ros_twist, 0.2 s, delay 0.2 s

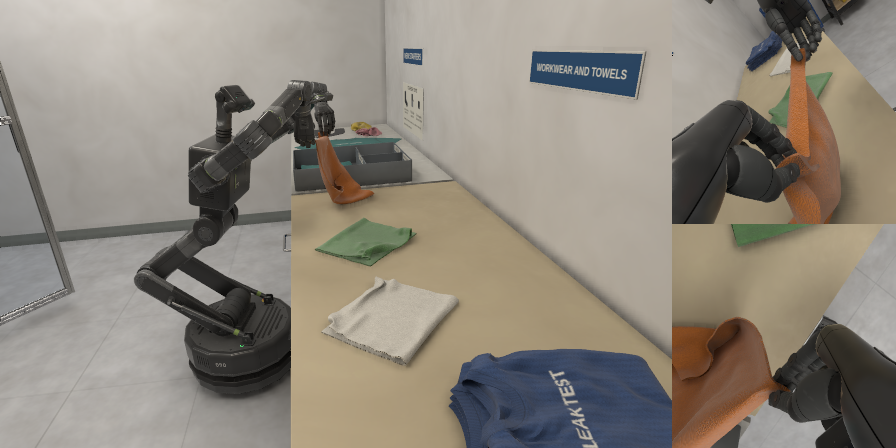R 432 -21 1106, -9 77 -63, 9 -62 -78, 0, tips 14 35 126, 21 50 126, 4 50 127, -13 47 122, -28 49 110. L 440 186 1101, 9 -22 -97, -33 91 -24, 1, tips 17 -39 123, 21 -56 127, 4 -54 126, -13 -47 122, -27 -49 109. Base. Camera 802 -1726 1458, -16 91 -37, 99 15 -6

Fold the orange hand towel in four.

right_twist: {linear: {x: -0.028, y: 0.000, z: 0.163}, angular: {x: 0.18, y: -0.01, z: -0.20}}
right_gripper: {position: 0.000}
right_thumb: {thumb_x: 0.000, thumb_y: 0.000, thumb_z: 0.000}
right_index: {index_x: 0.000, index_y: 0.000, index_z: 0.000}
right_middle: {middle_x: 0.000, middle_y: 0.000, middle_z: 0.000}
right_ring: {ring_x: 0.000, ring_y: 0.000, ring_z: 0.000}
right_little: {little_x: 0.000, little_y: 0.000, little_z: 0.000}
left_twist: {linear: {x: -0.028, y: -0.004, z: 0.175}, angular: {x: -0.14, y: -0.02, z: 0.14}}
left_gripper: {position: 0.000}
left_thumb: {thumb_x: 0.000, thumb_y: 0.000, thumb_z: 0.000}
left_index: {index_x: 0.000, index_y: 0.000, index_z: 0.000}
left_middle: {middle_x: -0.002, middle_y: 0.005, middle_z: 0.000}
left_ring: {ring_x: 0.000, ring_y: 0.000, ring_z: 0.000}
left_little: {little_x: 0.000, little_y: 0.000, little_z: 0.000}
cmd_vel: {linear: {x: 0.000, y: 0.000}, angular: {z: 0.00}}
